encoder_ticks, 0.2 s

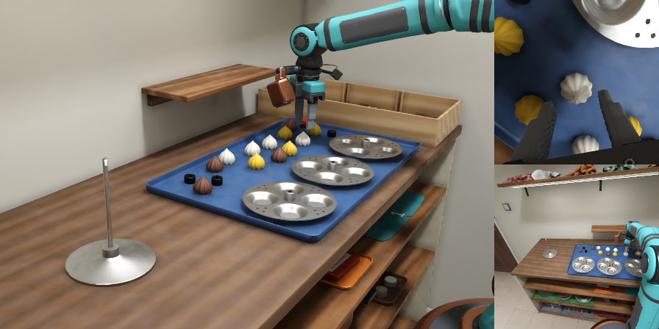R joints -5 4 103 0 73 -65, 687 59 69, 0 0 -100, -94 33 0, 46. Camera -189 1239 492, 63 -69 -35, -73 -69 3
1987,2095,3215,2049,2881,1303,46

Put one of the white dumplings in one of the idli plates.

1986,2102,3239,2047,2848,1302,46
